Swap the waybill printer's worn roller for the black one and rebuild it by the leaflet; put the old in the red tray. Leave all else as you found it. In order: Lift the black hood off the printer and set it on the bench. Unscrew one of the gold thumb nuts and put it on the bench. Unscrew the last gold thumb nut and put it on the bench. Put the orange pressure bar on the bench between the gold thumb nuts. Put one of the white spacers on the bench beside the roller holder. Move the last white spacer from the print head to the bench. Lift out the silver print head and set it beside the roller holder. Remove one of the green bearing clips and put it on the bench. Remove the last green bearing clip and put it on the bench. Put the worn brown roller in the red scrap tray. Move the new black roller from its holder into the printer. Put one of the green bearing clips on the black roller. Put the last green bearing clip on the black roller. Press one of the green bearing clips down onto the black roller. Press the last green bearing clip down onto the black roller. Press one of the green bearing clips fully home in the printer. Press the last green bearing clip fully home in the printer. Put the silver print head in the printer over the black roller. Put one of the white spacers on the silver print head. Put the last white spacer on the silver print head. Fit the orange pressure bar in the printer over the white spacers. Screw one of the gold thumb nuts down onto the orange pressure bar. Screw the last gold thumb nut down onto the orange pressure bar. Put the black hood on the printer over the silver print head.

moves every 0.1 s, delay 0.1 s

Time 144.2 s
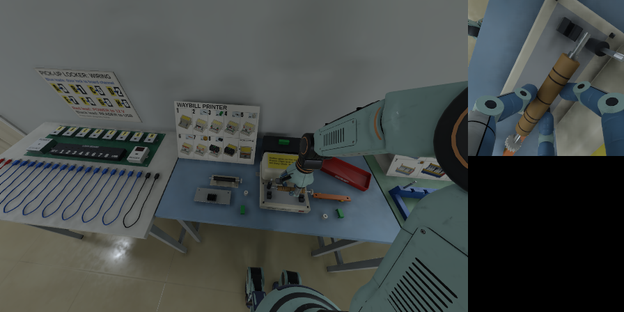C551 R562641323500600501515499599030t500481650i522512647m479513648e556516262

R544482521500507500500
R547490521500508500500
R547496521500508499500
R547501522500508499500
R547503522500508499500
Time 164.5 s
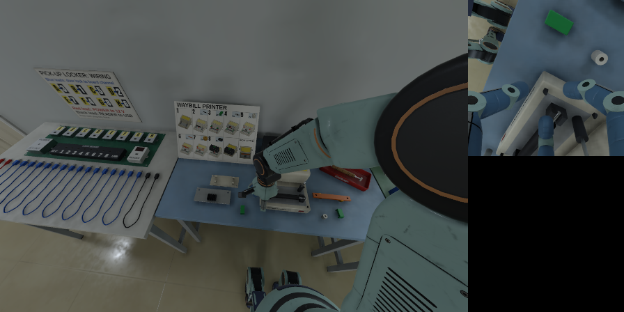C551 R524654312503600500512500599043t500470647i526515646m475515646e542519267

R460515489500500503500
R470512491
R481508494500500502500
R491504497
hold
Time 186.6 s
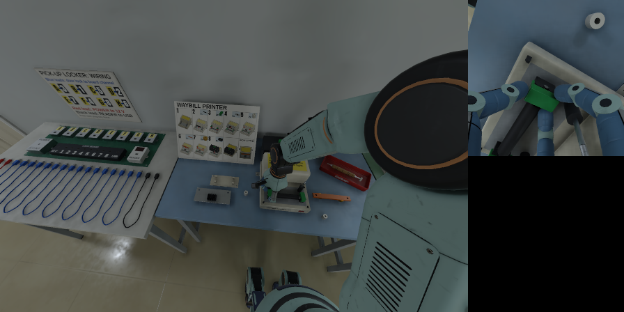C551 R539656323500600500511500599031t500468647i518510647m484509647e548522273

Rt500501500m491505500
Rt500505500i503502500m495503500
hold
R500499500
R500496500
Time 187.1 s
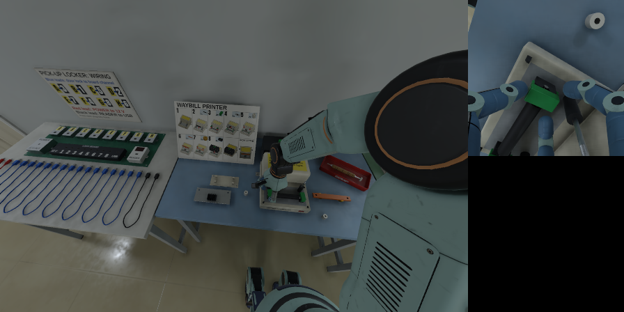C551 R539656323500600500511500599044t500470647i526515647m474515647e548522273

R500492500
R502485500
R507475500
R516470498
R529474496
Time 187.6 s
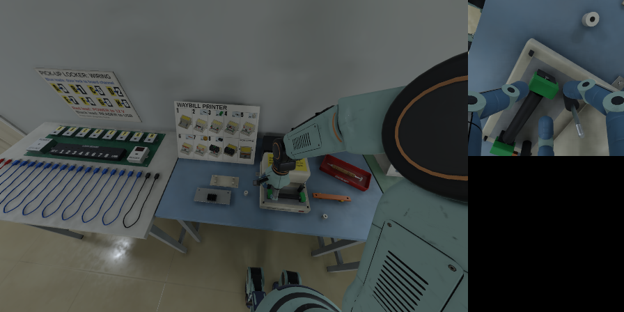C551 R541647323500600500511500599044t500470647i526515647m474515647e550518265

R540482495
R546492495
R546501495
R544511496
R539520496
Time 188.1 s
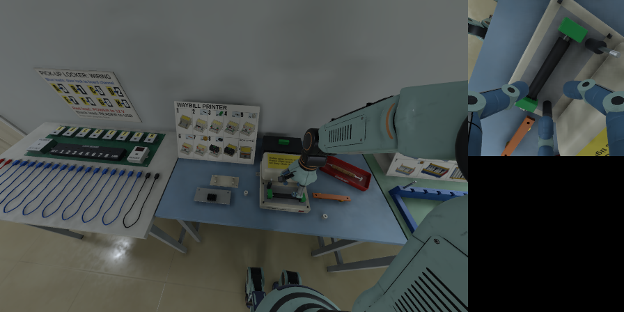C551 R564642321499600500512500599044t500470647i526515647m474515647e557516262

R526528497
R514531499
R505525500
R500516499
R499507499
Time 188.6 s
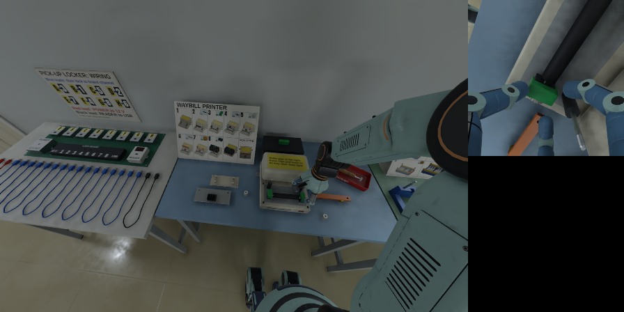C551 R574655319500600499512501599044t500470647i526515647m474515647e561521271

hold
hold
Rt500504500i496498500m503498500
Rt500505500i495497500m505498500
Rt500501500i495497500m505498500
Ri495497500m505497500
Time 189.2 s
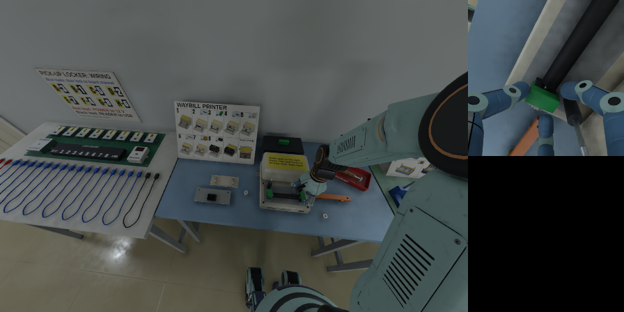C551 R573656319500600500511501599037t500472647i522512647m478513647e561521271

Rt500499499i495497500m504497500
Ri495497500m504497500
Ri495497500m505497500
Ri495497500m505497500
Ri499500499m505497500
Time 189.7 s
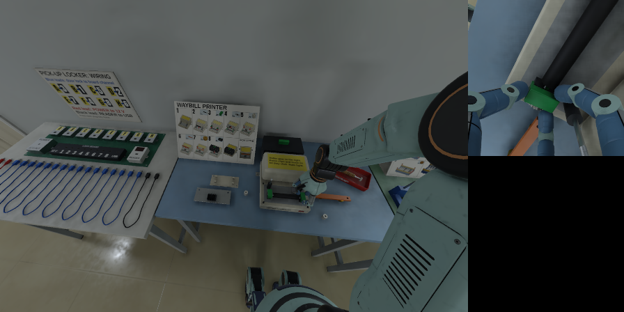C551 R573656319500600500512500599029t500470647i516509648m484509647e561521271

Rm505497500
Rt500503499i494497497m504498498
Rt500506498i490494496m507496496
hold
R500499500
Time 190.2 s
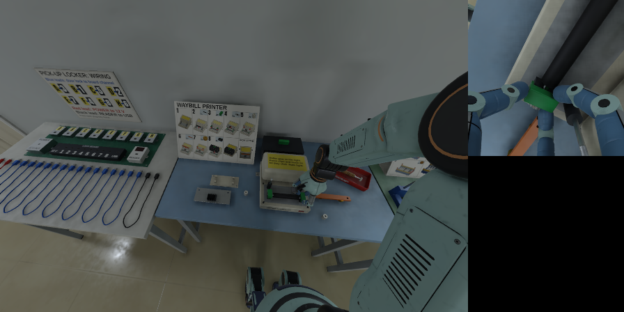C551 R573656319500600500511500599026t500471646i515508647m486508647e561522271

R500498500
Ri491496496
Rt500506499i490495496m508496496
Rt500507498i489495495m509496495
Rt500508498i488494495m510495495
Rt500506498i490495496m508496496
Rt500503499i496498498m503498498
Rt500499500i501500500m499500500
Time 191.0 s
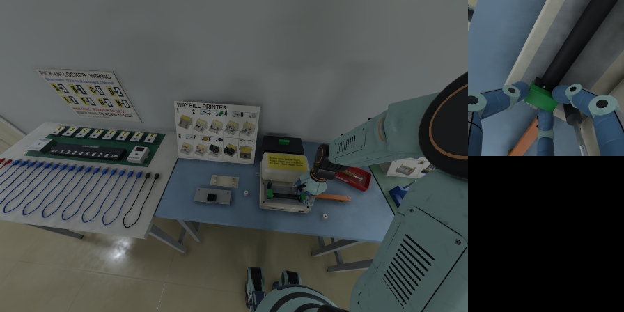C551 R573656319500600500511500599026t500471647i515508647m485508647e561521271

Rt500497500i503501500m498502500
R500500500t500495500i504502500m496503500
Rt500492500i512508499m488508500
Rt500496500i510507499
Rt500502500i507505499m492505500
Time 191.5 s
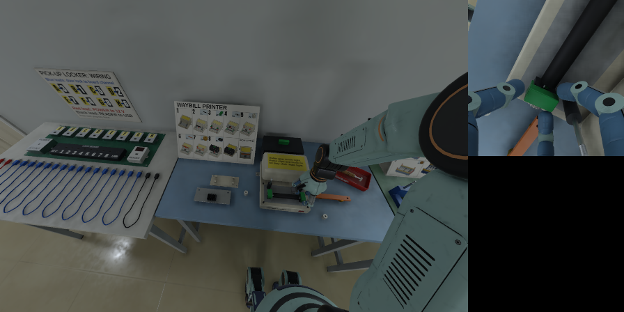C551 R573656319500600500511500599046t500463647i525514647m476514647e561521271

Rt500506500
R500499500
R500498500t500502500
R500494500
R500489500
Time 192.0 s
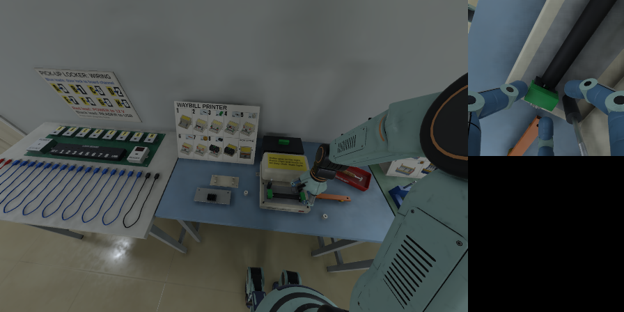C551 R573655319500600500511500599047t500469647i527515646m473516647e561521270

R496478500500498500500
R488468500500494500500
R473469500500487500500
R458478501500481500500
R449489502500477500500
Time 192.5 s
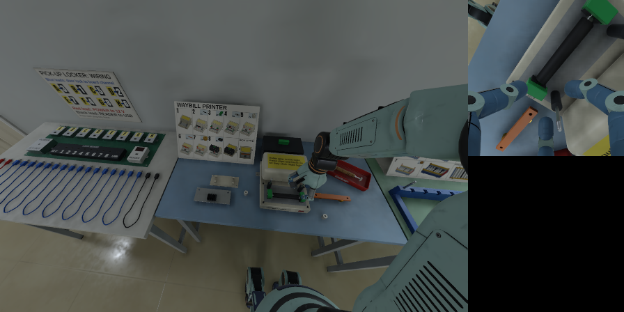C551 R562641320500600500493500600047t500469647i527516646m473516647e556515260

R446497502499475500500
R446502501499475501500
R447505502500476501500
R448508502500476501500
R448510502500475501500
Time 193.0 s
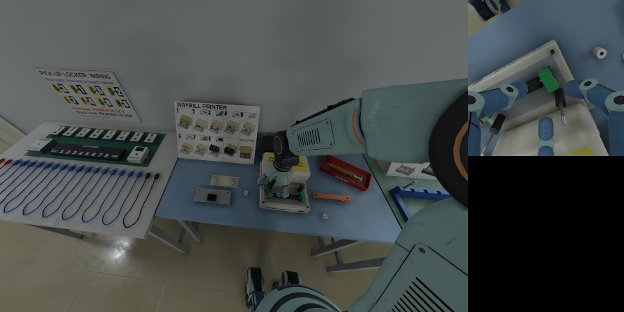C551 R533642321501600500450501586047t500469647i527516646m473516647e548516262

R448511502500475501500
R447512502500475501500
R447513502500476501500
R449513502500476501500
R450514502499476501500
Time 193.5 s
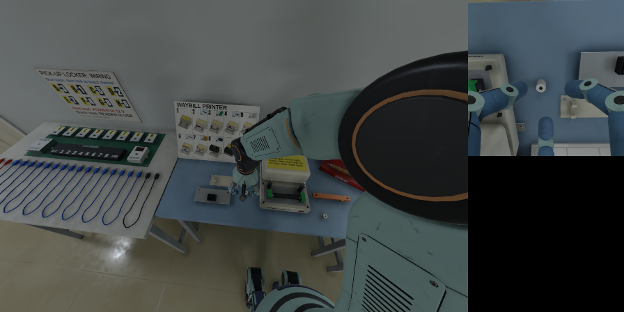C551 R505648322501600500416501555047t500469647i527516646m473516647e536522271

R449515502499477501500
R450516502500477501500
R453515501500478501500
R463512501500483501500
R475508501501488501500
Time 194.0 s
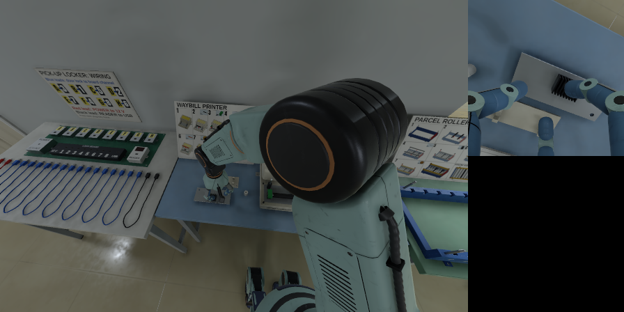C551 R480656323501600499402501517047t500469647i527516646m473516647e521532278

R487504501501494501500
R496502500500498501500
hold
hold
R499509500
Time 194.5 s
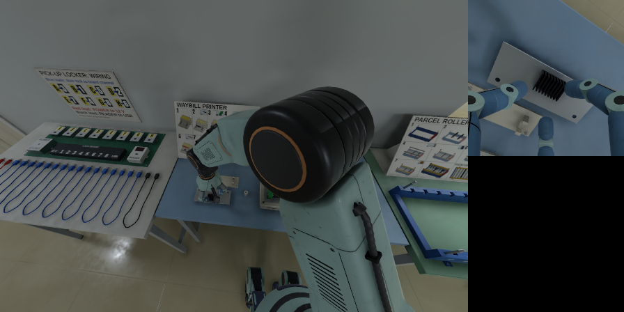C551 R477657323500600500401500512047t500469647i527516646m473516647e519533278

R498518500
R498523501500499500500
R499522501
R500515500
hold
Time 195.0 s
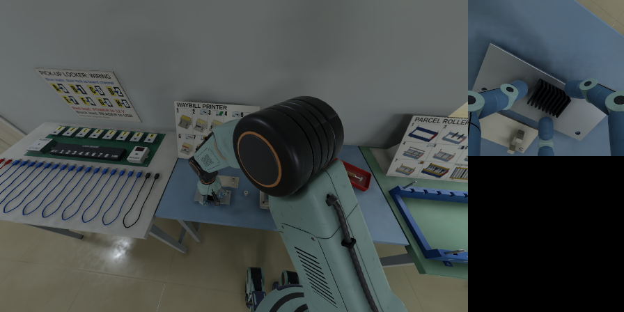C551 R476667323500600500401500511047t500469647i527516646m473516647e516538282

hold
hold
Rt500505500i496498500m505497500
hold
Rt500505500i496498500m505497500
Rt500505500i496498500m505497500
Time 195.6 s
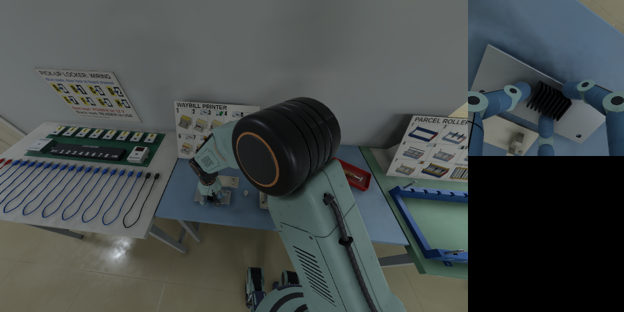C551 R476667323500600500401500511038t500474647i524514646m477513647e516538282

Rt500505500i496498500m505497500
Rt500505500i496498500m505497500
Rt500500499i501500500m505497500
Rt500504498i496498498m505498498
Rt500508497i490495496m509495495
Rt500509497i488494496m509495495
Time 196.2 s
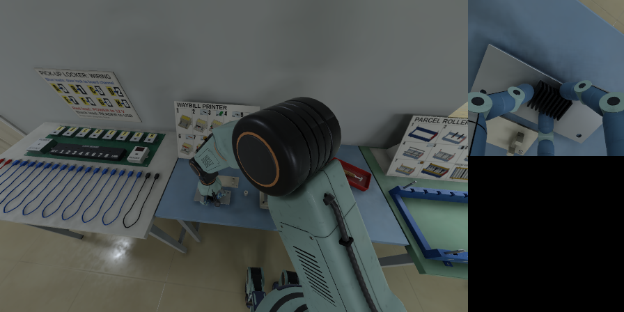C551 R476667323500600500401500511030t500478646i522512646m482510647e516538282

R500498500
R500490500i490494496m509496496
R502480500m510496495
R510471499i489494495
R520466499t500507497m511496495
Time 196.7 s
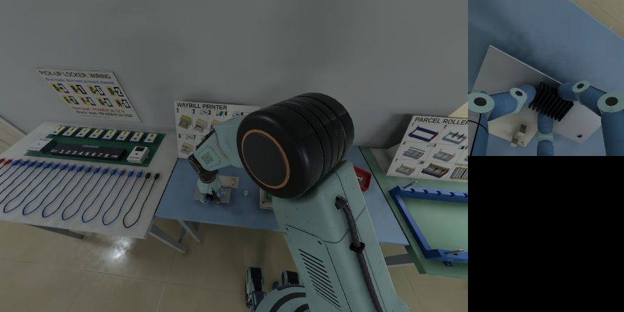C551 R478660323500600500401500511028t500479646i521511646m482510646e519534279

R533466500t500508497i487494494m512495495
R542469501t500509496i485493493m514494493
R546472500
R547475499m514494494
R549477500
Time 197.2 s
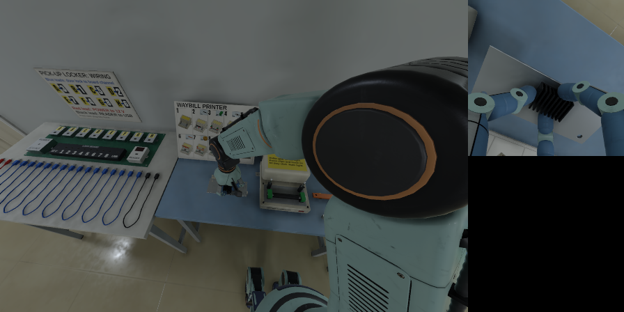C551 R500644323500600500401500511027t500480646i521511646m482510646e535521269

R550478500
R550480500
R550482500
R551484500
R552486500
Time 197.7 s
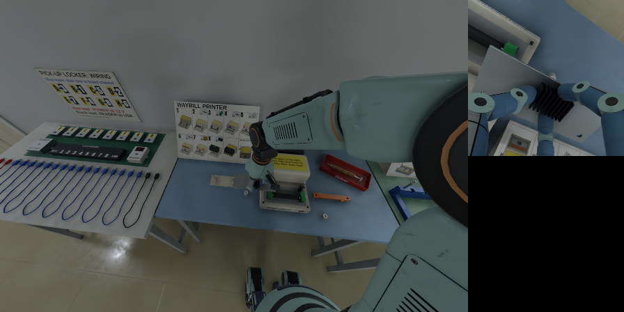C551 R527633323499600500401499511027t500480646i521511646m482510646e547515259

R553489500
R554492500
R551502501t500508497i485494493m514495493
R544512501
R528519500
